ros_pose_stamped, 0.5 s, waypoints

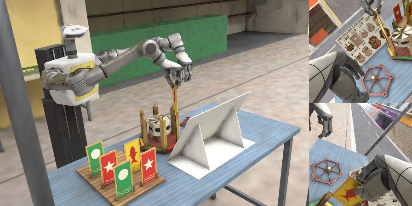R 792 -109 302, 4 5 -100, 75 66 6, 0, tips 17 42 134, 26 58 135, 7 56 135, -11 44 64. L 725 179 252, 0 0 -100, -82 57 0, 40, tips 14 -23 134, 26 -78 135, 7 -79 135, -11 -43 71. Base. Camera 1340 -1319 728, -45 82 -36, 89 46 -7
right_pose: {position: {x: 0.7918, y: -0.1094, z: 0.3023}, orientation: {x: 0.410, y: 0.912, z: 0.031, w: 0.007}}
right_gripper: {position: 0.0000}
right_thumb: {thumb_x: 0.0171, thumb_y: 0.0415, thumb_z: 0.1339}
right_index: {index_x: 0.0257, index_y: 0.0577, index_z: 0.1352}
right_middle: {middle_x: 0.0066, middle_y: 0.0564, middle_z: 0.1352}
right_ring: {ring_x: -0.0112, ring_y: 0.0441, ring_z: 0.0641}
left_pose: {position: {x: 0.7249, y: 0.1790, z: 0.2518}, orientation: {x: 0.464, y: -0.886, z: 0.001, w: 0.000}}
left_gripper: {position: 0.0396}
left_thumb: {thumb_x: 0.0140, thumb_y: -0.0230, thumb_z: 0.1344}
left_index: {index_x: 0.0260, index_y: -0.0785, index_z: 0.1354}
left_middle: {middle_x: 0.0071, middle_y: -0.0791, middle_z: 0.1354}
left_ring: {ring_x: -0.0106, ring_y: -0.0433, ring_z: 0.0711}
base: {forward: 0.0000, left: 0.0000, turn_left: 0.000}

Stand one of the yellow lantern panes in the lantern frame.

right_pose: {position: {x: 0.7900, y: -0.1104, z: 0.2238}, orientation: {x: 0.410, y: 0.912, z: 0.033, w: 0.010}}
right_thumb: {thumb_x: 0.0178, thumb_y: 0.0536, thumb_z: 0.1299}
right_index: {index_x: 0.0243, index_y: 0.0516, index_z: 0.1329}
right_middle: {middle_x: 0.0060, middle_y: 0.0497, middle_z: 0.1320}
right_ring: {ring_x: -0.0112, ring_y: 0.0440, ring_z: 0.0642}
left_pose: {position: {x: 0.7248, y: 0.1792, z: 0.2518}, orientation: {x: 0.464, y: -0.886, z: 0.001, w: 0.000}}
left_gripper: {position: 0.0398}
left_thumb: {thumb_x: 0.0142, thumb_y: -0.0223, thumb_z: 0.1343}
left_ring: {ring_x: -0.0108, ring_y: -0.0431, ring_z: 0.0714}
